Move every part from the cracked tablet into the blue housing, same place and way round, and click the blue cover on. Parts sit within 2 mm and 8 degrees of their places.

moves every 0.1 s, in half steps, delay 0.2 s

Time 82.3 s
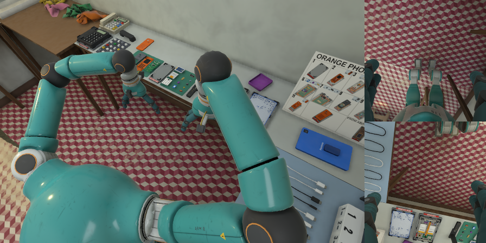C556 R510629328500600500405500531126t500425646i512574647m488574647e531595260 L447661378501600500595499468126t500575645i512426647m488426647e375621387

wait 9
Rt500501500i500499500m500499500 L497500499
Rt500509500i500491500m500491500 L479500495e476488497
Rt500512500i500488500m500488500 L457500490e450480494
Rt500511500i500489500m500489500 L431498483e428486494
Rt500508499i500490499m500490499 L411500480e416496493
Rt500507500i500489500m500489500 L403502477e407502489
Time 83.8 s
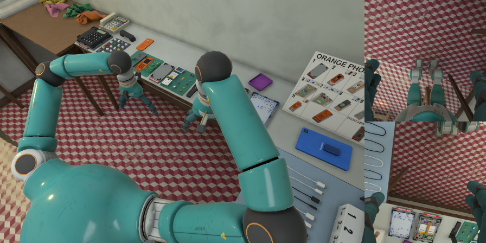C556 R510629328500600500405500531112t500435646i512564647m488564647e531595260 L440661377501600500595499468126t500575645i512426647m488426647e365618387

Rt500506500i500489500m500489500 L402502476
Rt500506500i500488500m500488500 L403500477
Rt500507499i500489496m500489496 L403498477
Rt500508500i500489492m500489492 L405500477
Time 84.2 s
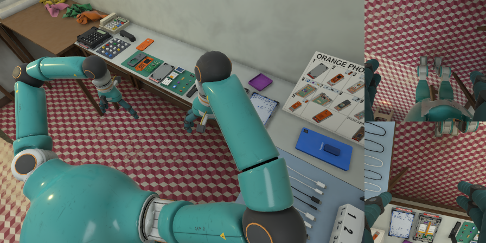C556 R510630328500600500405500531091t500443646i512551647m488551647e531595260 L419661372501600500595499468126t500575645i512426647m488426647e344619383

Rt500508500i500487485m500487485 L405500477
Rt500509497i500488487m500488487 L403500477e402506440
Rt500509494i500489492m500489492 L403500477
Rt500509490i500490497m500490497 L403500477
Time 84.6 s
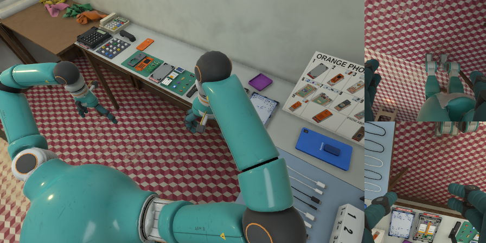C556 R510629328500600500405500531065t500452646i512534636m488534636e531595260 L398661367501600500595499468126t500575645i512426647m488426647e323621373

Rt500512486i500489499m500489499 L408502477
Rt500511490i500488500m500488500 L426500482
Rt500508494i500490500m500490500 L446500487
Rt500506498i500495500m500495500 L472500494
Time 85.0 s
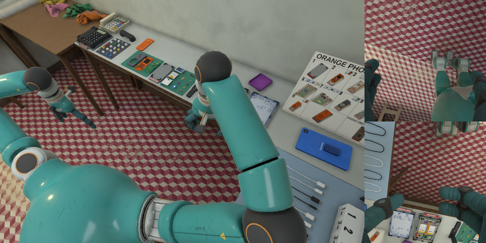C556 R510629328500600500405500531038t500467633i512522631m488522631e531595260 L378661362501600500595499468126t500575645i512426647m488426647e304624355

Rt500505500i500496500m500496500 L492500497
Rt500506500
Rt500507500
Rt500507500
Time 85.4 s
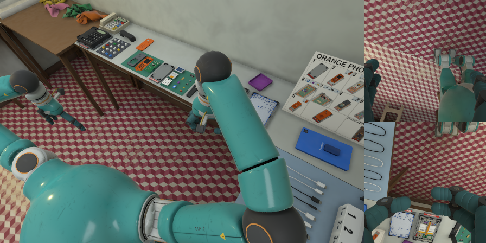C556 R510629328500600500405500531023t500474630i512514631m488514631e531595260 L372661360501600500595499468126t500575645i512426647m488426647e301625351

Rt500506500
Rt500506500
R498502501501498502500t500502499i500499499m500499499
R496504505504496507500t500505496i500495497m500495497
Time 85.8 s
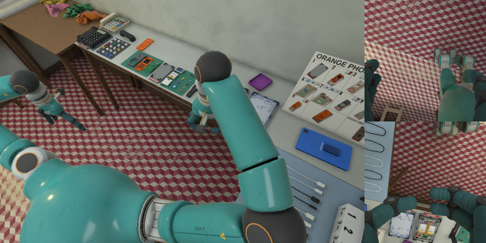C556 R510629328500600500405500531014t500482630i512513631m488513631e531595260 L372661360501600500595499468126t500575645i512426647m488426647e302625351

R490506507507492514500t500502500i500500499m500500499e510510493
R484510513512486523500t500501501i500501501m500501501e514514488
R475510517515482530500e522522486
R469510523521478537500e528530488
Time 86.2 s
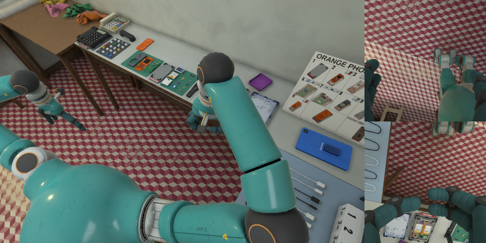C556 R508630329492600504404491526008t500486628i512511629m488511629e533597258 L372661360501600500595499468126t500575645i512426647m488426647e302625351

R463506528527476545500i500501500m500501500e534536487
R455498532533474551500e537542488
R449486537538474553500e539550493
R448476542542476557500e543556501
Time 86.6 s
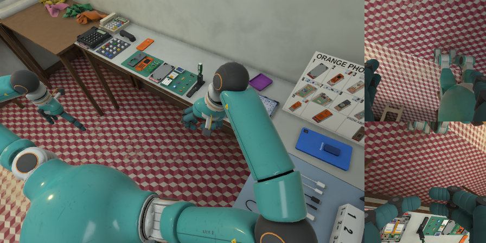C556 R500632335461591517409460506010t500486629i512513631m488513631e540604256 L372661360501600500595499468126t500575645i512426647m488426647e302625351

R448464547547480561500e545560504
R451454550548486563500e545564513
R457446553548492563500e541566524
R465442558545498562500
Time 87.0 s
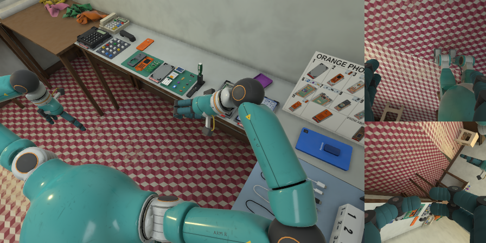C556 R488625345424556532435429473011t500486629i512513631m488513631e549617257 L372661360501600500595499468126t500575645i512426647m488426647e302625351

R470444565540504561500
R475454571533512555500e529558553
R478470576523518549500e521550559
R475488578512522541500e514544567
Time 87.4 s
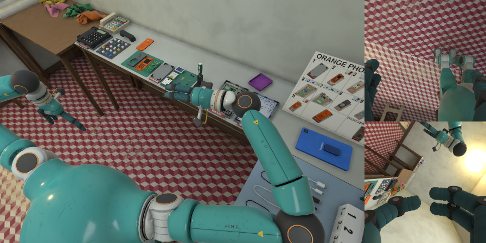C556 R480611358410505542471420448011t500486629i512513631m488513631e557631267 L372661360501600500595499468126t500575645i512426647m488426647e302625351

R467510580500522531500e509538571
R457532578492522520500e502528575
R443554569486520507500e496520576
R433574559479518495500
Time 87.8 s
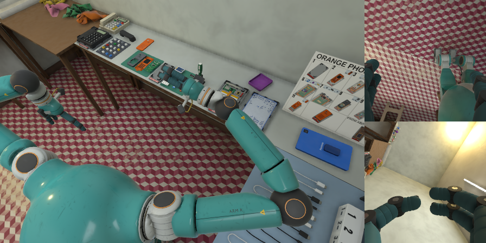C556 R474610375419478555486417446011t500486629i512513631m488513631e559639283 L373661360500600500595500468126t500575645i512426647m488426647e302625351

R426586544477514485500
R424594527475508477500e481496568
R427598510476504470500e477492561
R431600497478500466500e478490554
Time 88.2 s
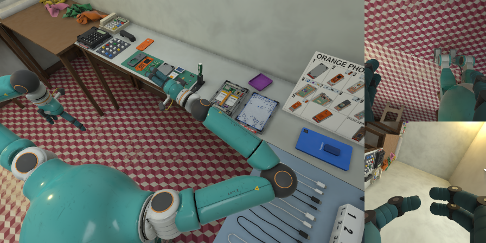C556 R459627387425492566476411461011t500486629i512513631m488513631e556642299 L372661360500600500595500468126t500575645i512426647m488426647e302625351

R443592489481498467500e477486548
R452580482484496468500e480484539
R463570481485494471500e480488535
R472558481487494475500
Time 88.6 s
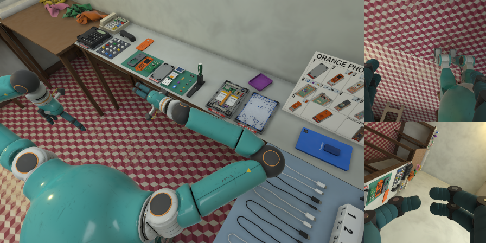C556 R445648386427520565455414475011t500486629i512513631m488513631e551640310 L372661360500600500595500468126t500575645i512426647m488426647e302625351

R483540484491496482500
R490524489495498489500
hold
hold
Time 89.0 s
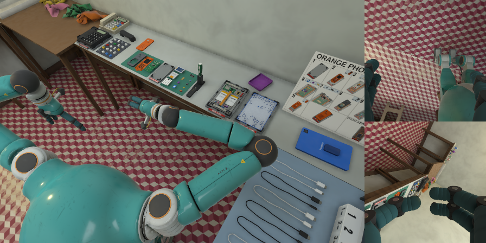C556 R440660382429537560442421480011t500486629i512513631m488513631e548638315 L372661360500600500595500468126t500575645i512426647m488426647e302625351

hold
B501499499
R500500500 B508497496
B517494491
R505504504500498500500 B528490485
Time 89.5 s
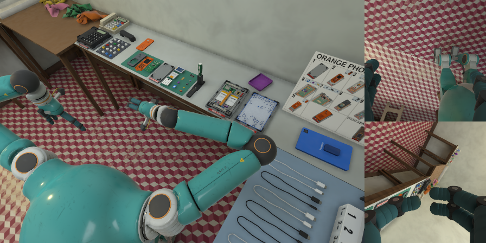C556 R440660382430538560441422480011t500486629i512513631m488513631e549638315 L373661361501600500595499468126t500575645i512426647m488426647e303625352

B537486480
B545483476
B551480472
R501500502 B556478469
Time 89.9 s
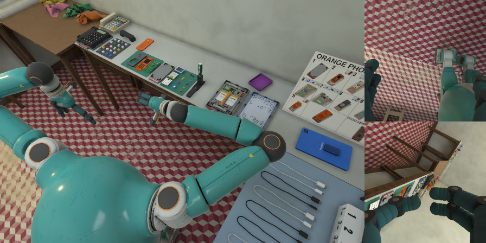C556 R454661392432538563440422483011t500486629i512513631m488513631e562638320 L386661374501600500593499463126t500575645i512426647m488426647e318625371

B560477467
B562476466
B562476466
B560477467
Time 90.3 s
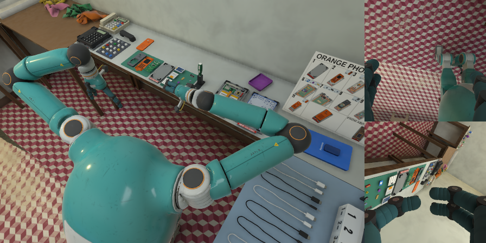C556 R483661408439538569439422488011t500486629i512513631m488513631e584638326 L414661396501600500589499455126t500575645i512426647m488426647e346625401

B556478469
B551480472
B545483475
B538486479
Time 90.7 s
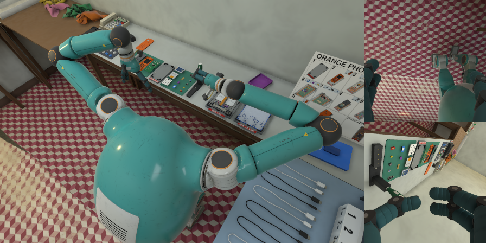C556 R515661422445538575438422495011t500486629i512513631m488513631e606638330 L445661417500600499584499446126t500575645i512426647m488426647e377625428

B529489484
B519493490
B509497495
hold
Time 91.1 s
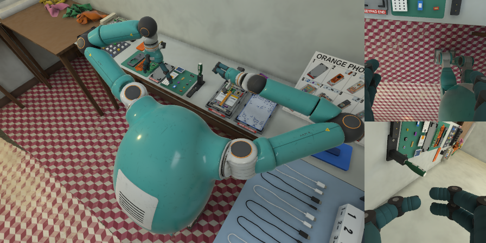C556 R534661429450538578438422498011t500486629i512513631m488513631e618638331 L464661428500600499581500441126t500575645i512426647m488426647e394625440

hold
hold
hold
hold
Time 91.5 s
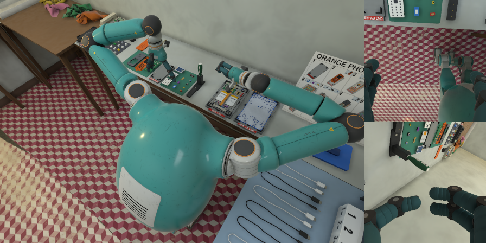C556 R535660428450538578438422498011t500486629i512513631m488513631e618638331 L464661428500600500581499441126t500575645i512426647m488426647e394625441

hold
hold
R501510497491502496500
R503522496478504489500
R505532497467506483500
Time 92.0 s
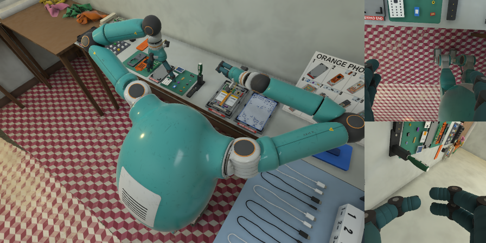C556 R535661428451539578438422499011t500486629i512513631m488513631e618637332 L465661428500600500581499441126t500575645i512426647m488426647e394625441

R505542497458506479500
R504548494454506476500
R505550493453508474500
R506548495453508474500
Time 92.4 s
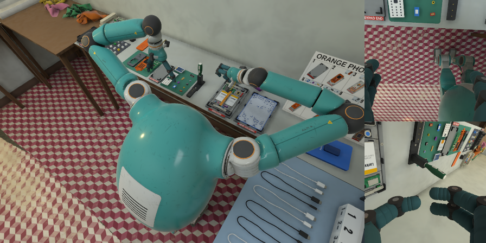C556 R536669427460564566428434521011t500486629i512513631m488513631e614628340 L465661429500600500581500441126t500575645i512426647m488426647e394625441

R504548495454508476500
R504550495452508477500e456476567
R504550495454508476500
R504548495454508476500
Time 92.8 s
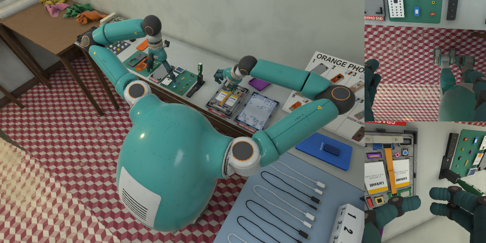C556 R538681425477589541420459545011t500486629i512513631m488513631e605623354 L465661429500600500581500441126t500575645i512426647m488426647e394625441

R504548495454506476500
R505540497463506481500
R504528498475504486500
R502514499487502493500
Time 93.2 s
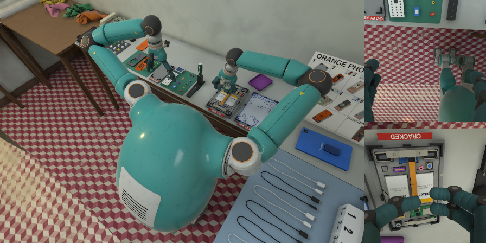C556 R539692424495600508419491557011t500486629i512513631m488513631e594623369 L465661429500600500581500441126t500575645i512426647m488426647e394625441

hold
hold
R500500500
hold
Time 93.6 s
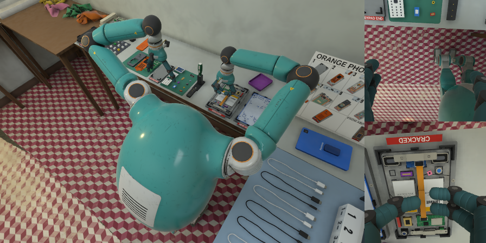C556 R540694423500600500419500559011t500486629i512513631m488513631e592624371 L465661429500600500581499441126t500575645i512426647m488426647e394625441

R509504504
R517512512
R522528516
R522544516500498500500
R516544510e503520505
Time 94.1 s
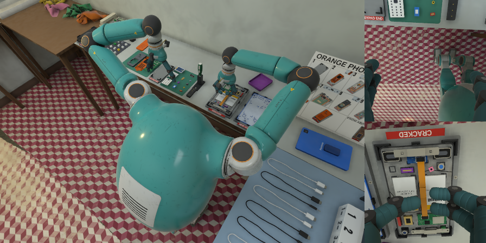C556 R543697425500600500419500559011t500486629i512513631m488513631e593626371 L465661429500600500581499441126t500575645i512426647m488426647e394625441

R509538504
R502524504
R501516502
R500508500
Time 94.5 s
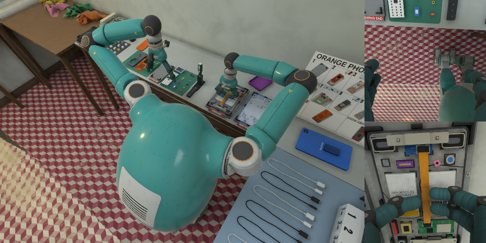C556 R545705427500600500419500558011t500486629i512513631m488513631e593631372 L465661429500600500581499441126t500575645i512426647m488426647e394625441

hold
hold
hold
R500504500
R500508500
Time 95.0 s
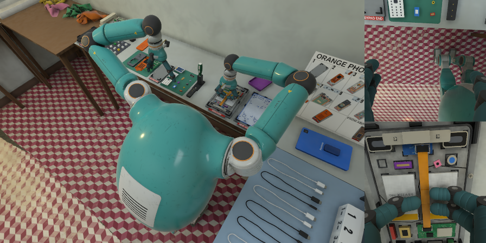C556 R545707427500600500419500558011t500486629i512513631m488513631e594631373 L465661429500600500581499441126t500575645i512426647m488426647e394625441

R500512500
R500510500
hold
hold
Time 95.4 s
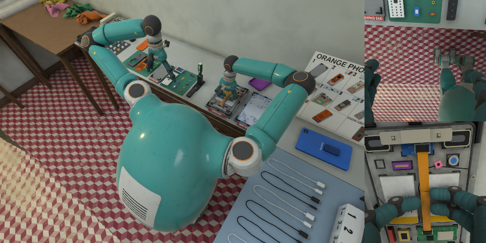C556 R545708427500600500419500558011t500486629i512513630m488513630e594632373 L465661429500600500581499441126t500575645i512426647m488426647e394625441

hold
R500498500499502498500
R500496500
hold
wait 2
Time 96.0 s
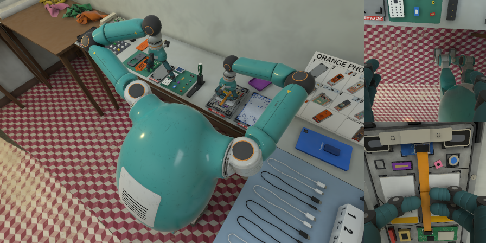C556 R545708427500600500419501559011t500486629i512513630m488513630e593632373 L465661429500600500581499441126t500575645i512426647m488426647e394625441

Rt500505500i500495500m500495500
hold
Rt500505500i500495500m500495500
R500500500t500501499i500499499m500499499
Rt500503497i500498498m500498498
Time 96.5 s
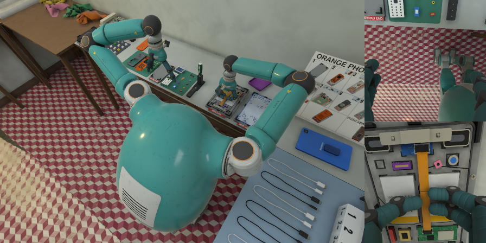C556 R545708427500600500419500559006t500488630i512511631m488511631e593632373 L465661429500600500581499441126t500575645i512426647m488426647e394625441

Rt500504496i500496497m500496497
R498498501t500505496
R498494501t500506497
R498488501
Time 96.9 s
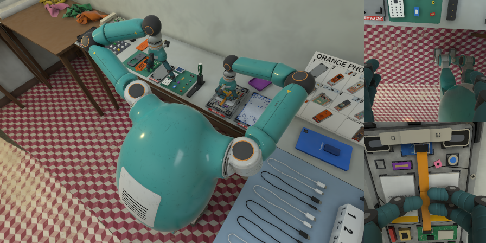C556 R545708427500600500419501559006t500488630i512511631m488511631e593632373 L465661429500600500581499441126t500575645i512426647m488426647e394625441

R498484501
R488482506
R472484512
R455490518e466494526
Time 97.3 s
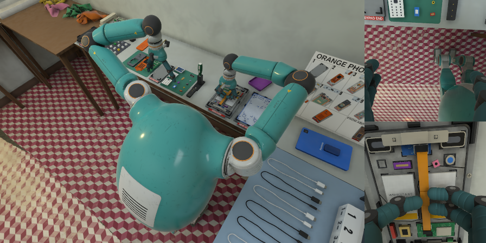C556 R545705427500600500419500559006t500488630i512511631m488511631e592630373 L465661429500600500581499441126t500575645i512426647m488426647e394625441

R442494523e455496534
R433496527e446500539
R428498530e441504539
R428504530e439508538
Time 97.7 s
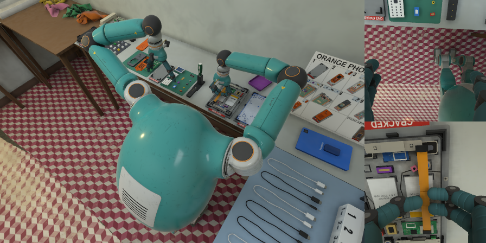C556 R534703431501600499419501559006t500488630i512511631m488511631e583630380 L465661429500600500581500441126t500575645i512426647m488426647e394625441

R433508527e440506533
R449518519
R474528511
R491528505
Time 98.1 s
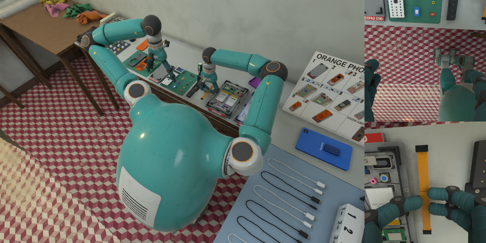C556 R519704438501600499419501559006t500488630i512511631m488511631e570632388 L465661429500600500581500441126t500575645i512426647m488426647e394625441

R498520501
R500510500
hold
hold
